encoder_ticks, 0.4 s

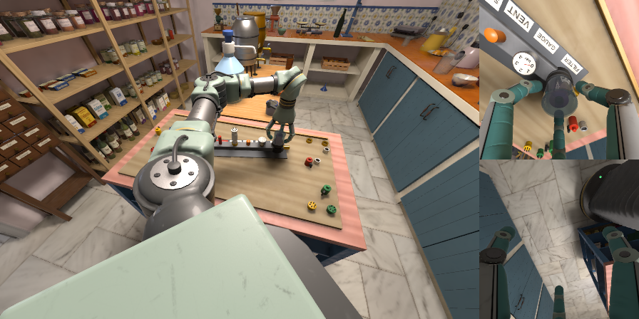R joints 109 70 -86 112 -127 137 84, 396 -381 268, 0 0 -100, 0 100 0, 142, tips 0 -82 147, 71 41 147, -71 41 147. L joints 82 66 -81 85 -129 110 22, 494 476 104, 0 0 -100, 78 63 0, 60, tips 0 38 146, 33 -19 147, -33 -19 147. Torso joints 357. Base. Head 61 48. Camera 63 69 570, 32 59 -74, 87 -48 0
3294,2839,1065,3327,608,3605,3001,142,0,-82,147,71,41,147,-71,41,147,2976,2794,1126,3010,577,3304,2298,60,0,38,146,33,-19,147,-33,-19,147,357,0,0,2048,2742,2593

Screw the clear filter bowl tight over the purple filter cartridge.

3294,2839,1065,3327,608,3605,3001,142,0,-82,147,71,41,147,-71,41,147,2910,2788,1225,3012,517,3356,2946,60,0,38,146,33,-19,147,-33,-19,147,357,0,0,2048,2742,2593
